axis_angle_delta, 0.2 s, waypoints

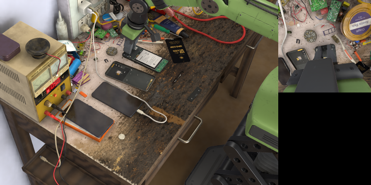R 607 40 781, 17 1 -99, 4 -100 0, 18. Camera 51 882 1759, 33 -54 -77, -83 -56 4

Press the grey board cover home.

position: -0.2 0.0 0.3; rotation: 0.60 -0.80 0.05 0.4; gripper: 5.8
